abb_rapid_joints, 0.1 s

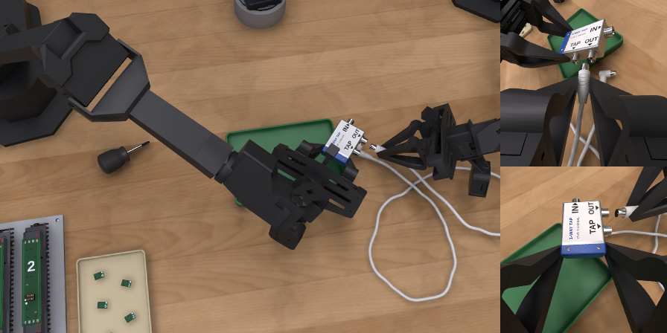R joints 43 48 62 52 76 75, 360 17 56, -49 58 -65, 75 66 2, 44. L joints 30 27 102 68 59 29, 378 100 61, -23 -79 -58, -72 53 -44, 12. Camera 647 -209 863, -36 11 -93, 28 96 0
T_ROB_R: MoveAbsJ [42.6,47.5,61.9,52.0,76.0,74.5], vmax, fine, tool0;
T_ROB_R: g_MoveTo 44.1;
T_ROB_L: MoveAbsJ [30.0,26.9,102.5,68.0,59.1,28.5], vmax, fine, tool0;
T_ROB_L: g_MoveTo 11.6;

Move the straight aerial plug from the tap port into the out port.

T_ROB_R: g_MoveTo 39.9;
T_ROB_L: MoveAbsJ [30.1,26.3,103.7,68.9,58.7,29.9], vmax, fine, tool0;
T_ROB_L: g_MoveTo 7.2;
